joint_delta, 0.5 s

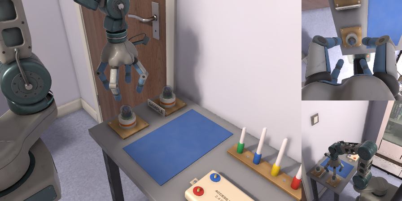R joints -34 42 -5 130 0 55 136, 464 58 160, 0 0 -100, -81 -59 0, 85, tips 0 -52 158, 52 0 157, 0 52 158, -52 0 157. Torso joints 524. Camera 75 -551 591, 52 64 -56, 75 -66 -4

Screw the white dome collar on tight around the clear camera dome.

R501499496492500513500501t500500500i500500500m500501500r500500500
